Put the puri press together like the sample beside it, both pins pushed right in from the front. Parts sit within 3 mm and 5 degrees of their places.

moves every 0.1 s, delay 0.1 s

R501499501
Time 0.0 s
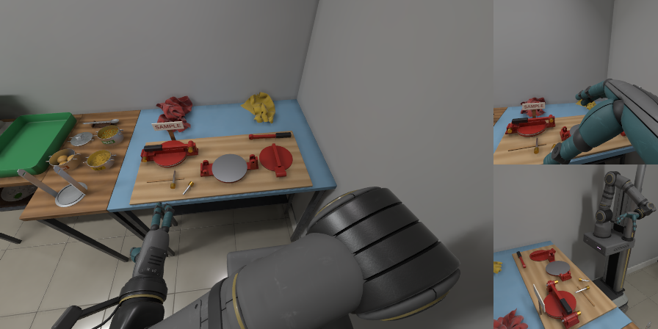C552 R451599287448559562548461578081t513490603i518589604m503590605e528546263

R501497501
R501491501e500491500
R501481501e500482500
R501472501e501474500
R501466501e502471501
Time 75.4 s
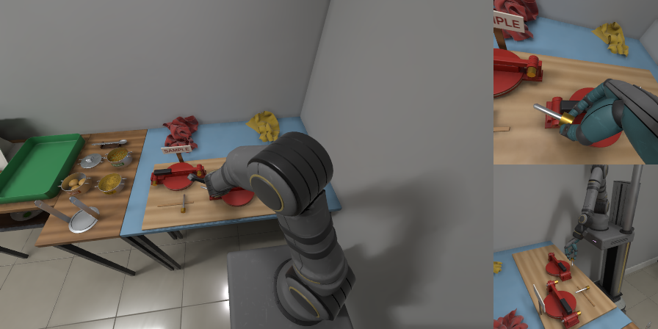C552 R470660346457590500547522586003t513527604i513551605m505534554e513552287

R524502496504526499500
R525503496504526499500
R526505496505526498500
R528507495505526497500
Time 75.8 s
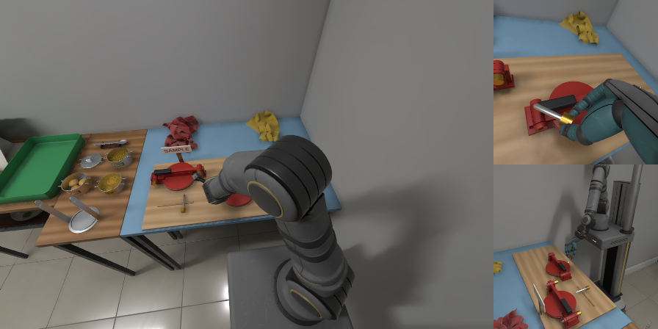C552 R476661346459590513566519572003t513527604i513551605m505534554e512552286

R530508495505526496500
R534510494505526496500
R538511494506526495500
R545515494506525494500
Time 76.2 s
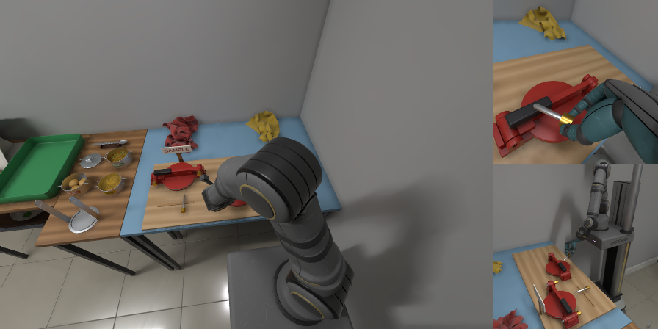C552 R486664344470590530586513549003t513527604i513551605m505534554e509553286

R551519494506525493500
R557523495506522494500
R560524497506520494500
R554521501505516495500e484516514
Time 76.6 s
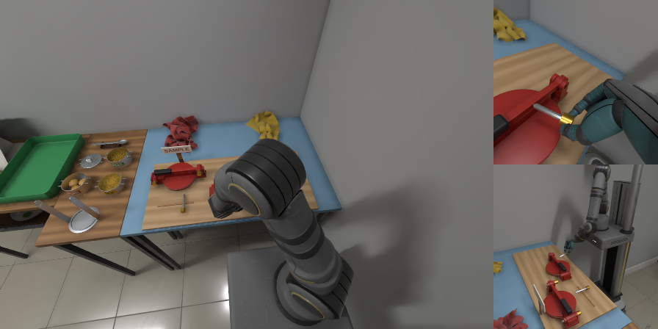C552 R500669343483590541596505528003t513527604i513551605m505534554e505556289

R544517505503512497500
R528510505
hold
hold
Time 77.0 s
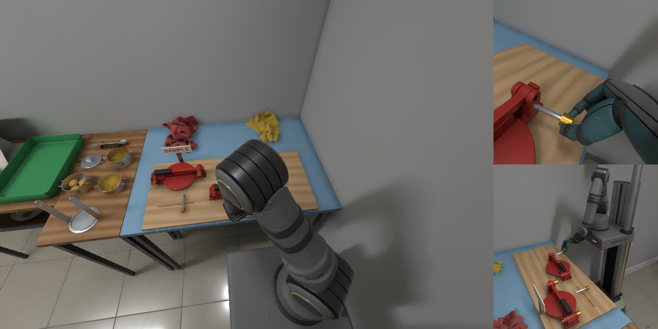C552 R515675344493588546599500514003t513527604i513551605m505534554e501560293

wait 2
R501500501
hold
R501499501501501500500
R500499501502502500500
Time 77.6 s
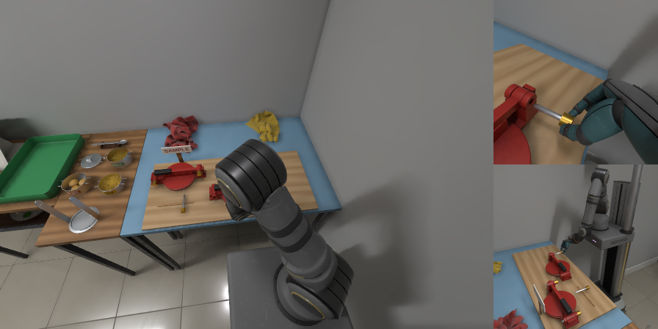C552 R516675344494588547599500513003t513527604i513551605m505534554e501561294

R500499503502503500500
R500499506
R500500508
R500500508
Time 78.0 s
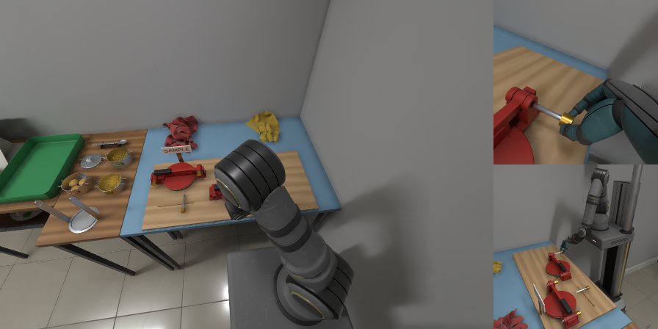C552 R516675345495587548599500510003t513527604i513551605m505534554e501561294

R500500506501500500500
hold
hold
hold
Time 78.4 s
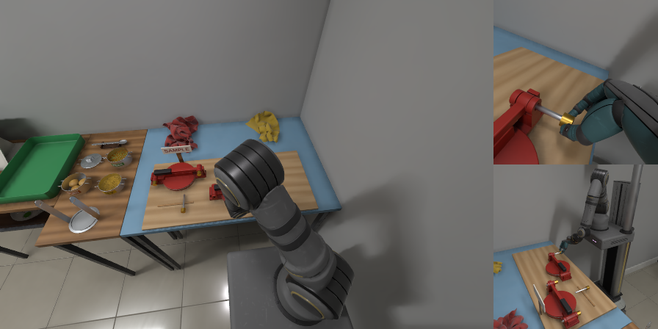C552 R516675346495587549599500510003t513527604i513551605m505534554e500562295

hold
R500499505500501500500
R499499510
R498499515
R497499520
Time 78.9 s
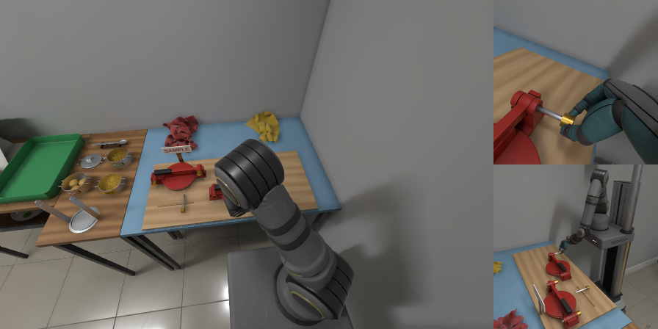C552 R516675348496587549600499509003t512527604i513552605m505534553e500562295

R497500523
R497500524
R498500523
R497499521
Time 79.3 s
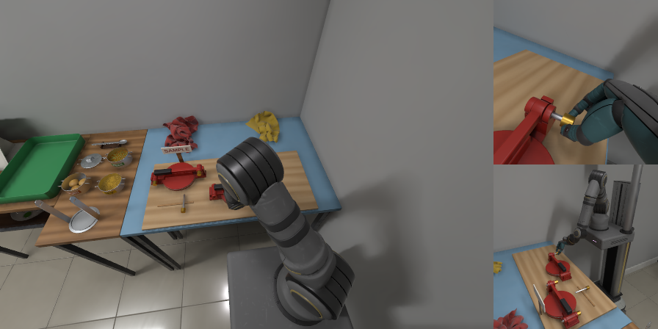C552 R515675354496587549600499509003t512527604i513552605m505534553e501564298

hold
R499500510
hold
hold
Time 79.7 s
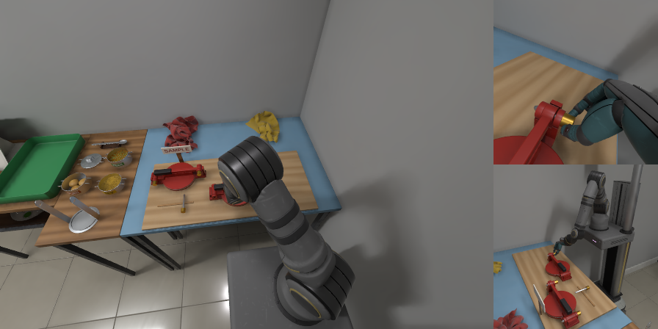C552 R515675358496587549600499509003t512527604i513552605m505534553e501565299

hold
hold
Rt503514496i502486495
Rt501505499i501495499
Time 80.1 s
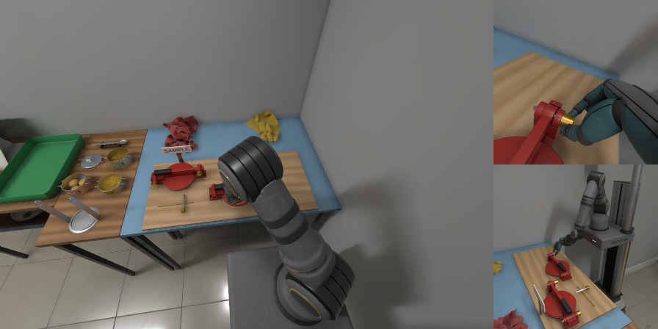C552 R515675358496587549600499509003t512527604i513552605m505534553e501565299

R500499500t500499500i500501500
Rt500499500i500501500
Rt500498500i500501500
Rt500498500i500502500
Rt500494500i500505500m500500502
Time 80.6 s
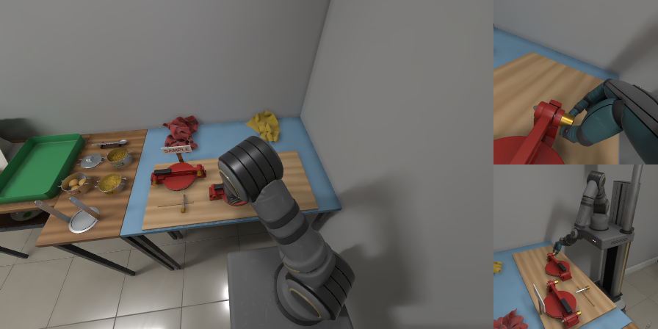C552 R514675358496587549600500509006t512525605i513554606m504534553e501565299

Rt500492500i500508500m501501504
Ri500506500m501501505
Rt501496500m501501505
Rm500501504
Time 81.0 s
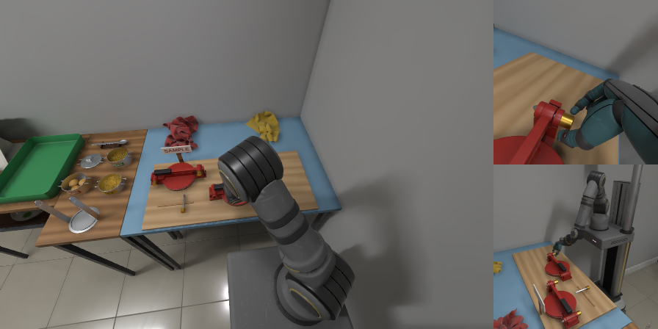C552 R514675358496587549600500509017t512518605i513562606m505534558e501565299

Rm500502504
hold
R501500500
hold
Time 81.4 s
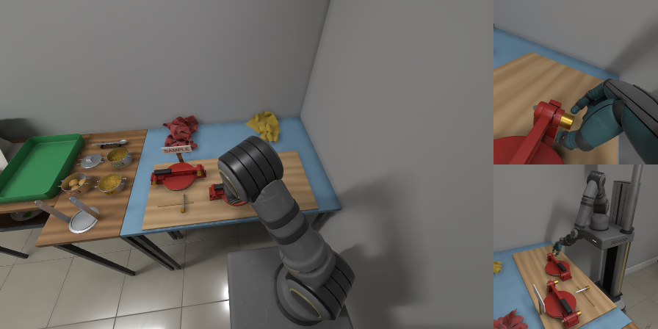C552 R514675358496587549600500509020t513517605i513562606m505536562e501565299

hold
R500499499
R499491497
R495483493501500501500
R481479487504500501500
R463480481506500501500
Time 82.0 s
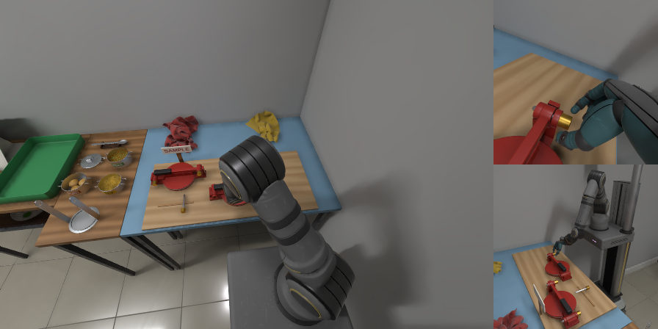C552 R514672357496587550600500509020t513517605i513562606m505536562e503562296

R447485476508499501500
R437490474508499501500
R433495474508499501500e474511482
R431499474508499501500
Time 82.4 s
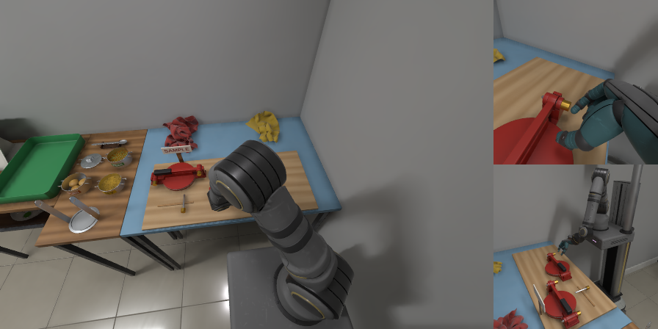C552 R498667350494582556600500510020t513517605i513562606m505536562e498562291

R430501475508499501500
R430503475508499501500
R430504475508499501500
R430506475507499501500
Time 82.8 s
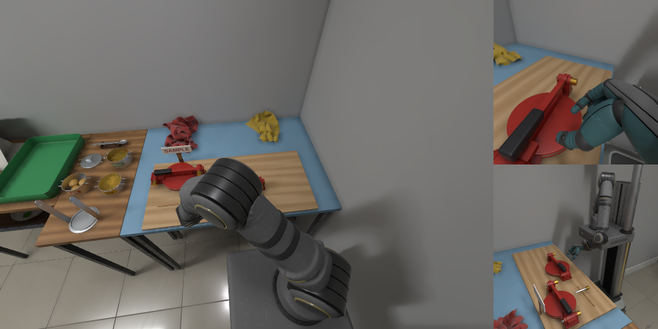C552 R476667342494577563599500511020t513517605i513562606m505536562e489568287

R430507476507499501500
R430509477508499501500
R432512479508499502500
R436514481508499502500
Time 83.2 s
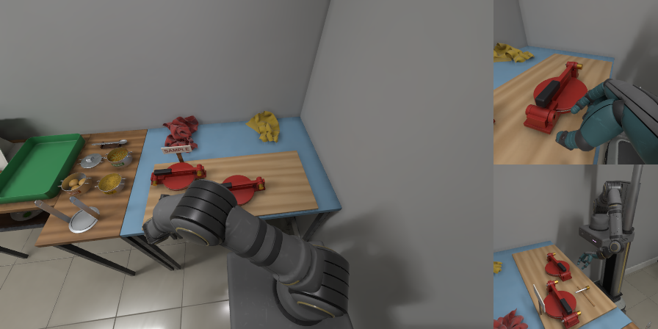C552 R457669336493573568599499511020t513517605i513562606m505536562e481577284

R447516487508499502500
R460517492507499502500
R477513497505499501500
hold
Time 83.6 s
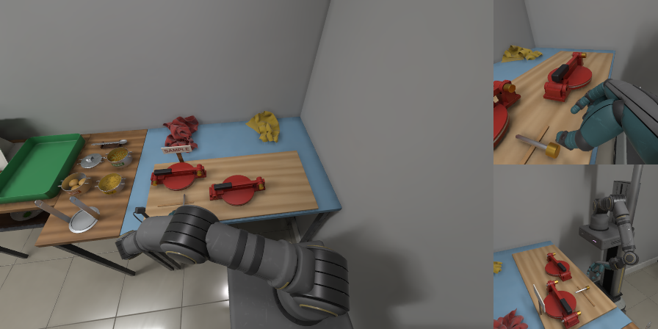C552 R437674331491566575599500512020t513517605i513562606m505536562e473595280

hold
hold
hold
hold
hold
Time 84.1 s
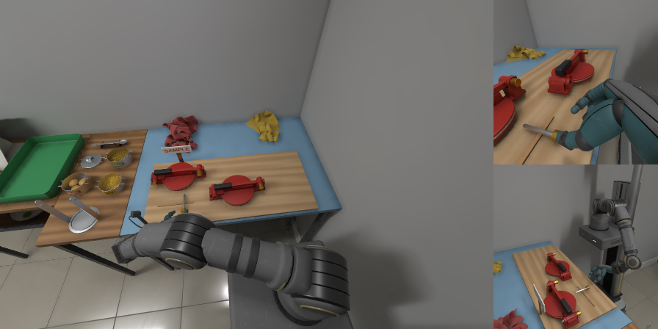C552 R435676331491565576599500513020t513517605i513562606m505536562e472596280

R500499501
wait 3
R500507505
R499515509
R499523513e497524501
R499526514
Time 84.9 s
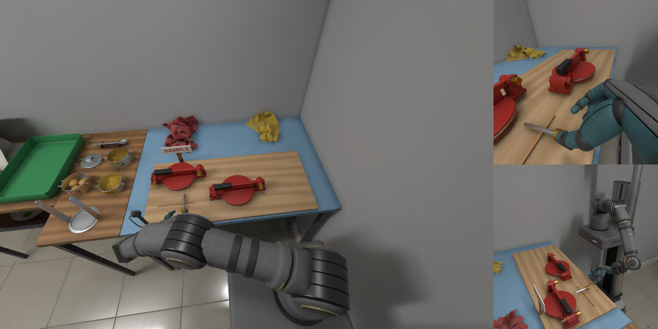C552 R435677332491565576599500513020t513517605i513562606m505536562e472598281

R500525512
R500521510
R500514507
hold
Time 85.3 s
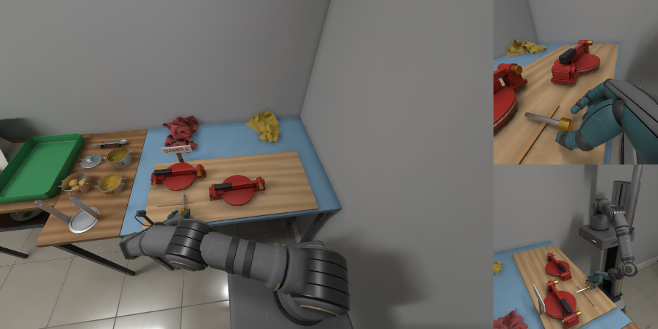C552 R435686336491565576599500512020t513517605i513562606m505536562e471608281

hold
hold
hold
Rt500503500i500496500
Rt500505500i500494500
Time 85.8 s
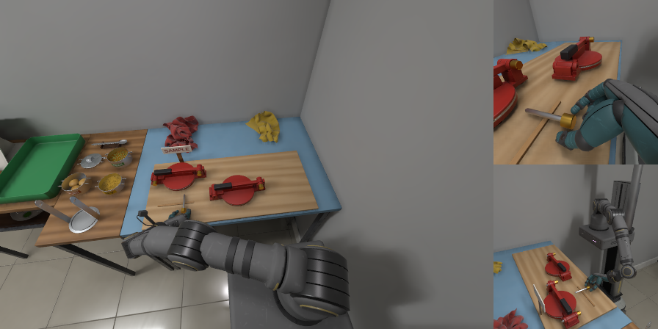C552 R435687337491565576599500513020t513517605i513562606m505536562e471609282

Rt500505500i500494500
Rt500505500i500493500
Rt500505500i500494500
Rt500504500i500493500
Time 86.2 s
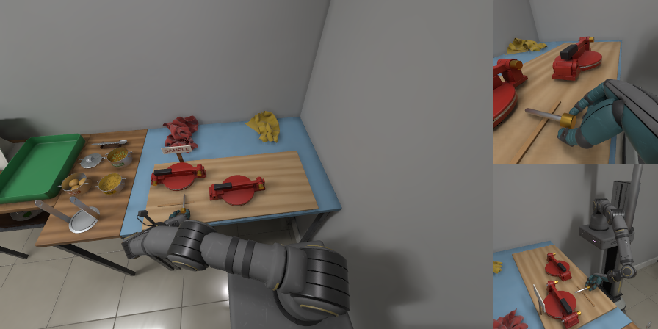C552 R435687337491565576599500513011t513522605i513556606m505536562e471609282

Rt500504500i501493500
Rt500503499i501495498
Rt501511496i502489495m500500498
Rt502518493i503483492m500500497
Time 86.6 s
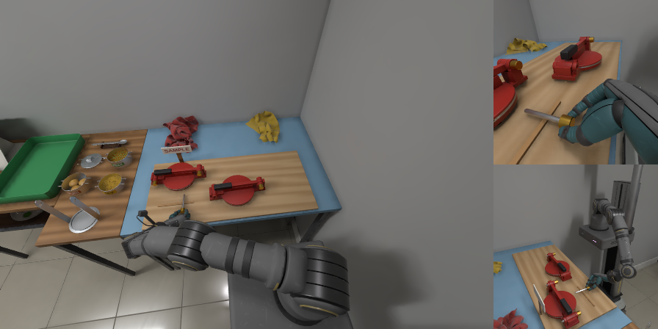C552 R435687337491565576599500513007t513524605i514551606m505537562e471609282

Rt502520493i503482493
Rm500500497
Rt502518494m500500497
Ri499482492
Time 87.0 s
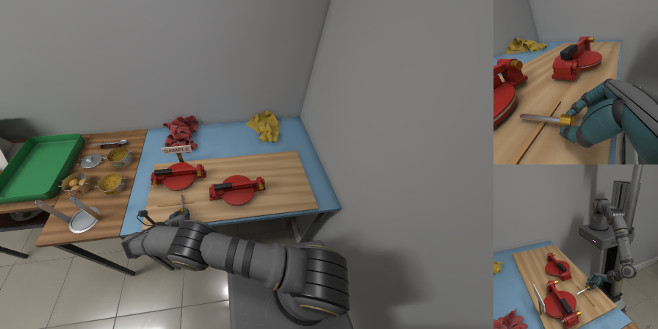C552 R435687337491565576599500513004t511526604i518550606m505537559e471609282

Rt505517494m500500497
hold
hold
Rm499497498
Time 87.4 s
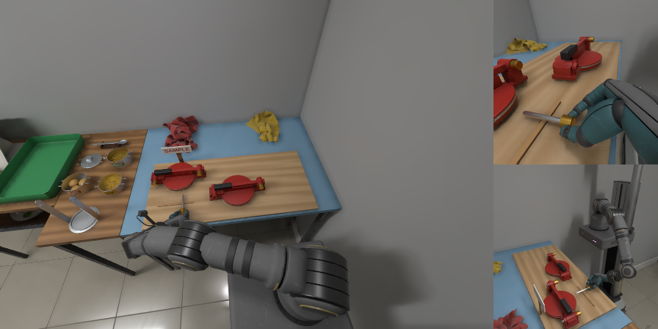C552 R435687337491565576599500513005t513526604i513550605m506537556e471609282

hold
Rt501518494
hold
Rt500518494
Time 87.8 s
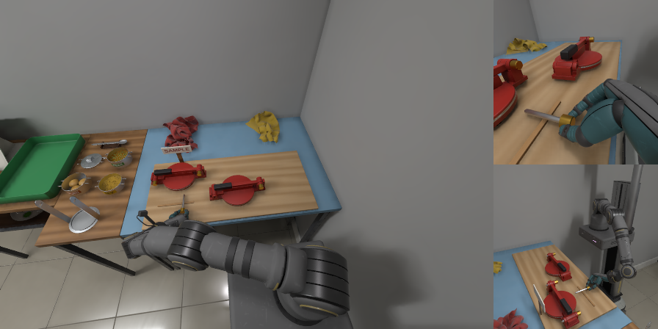C552 R435687337491565576599500513004t513526604i513550605m505534554e471609282

hold
hold
hold
hold
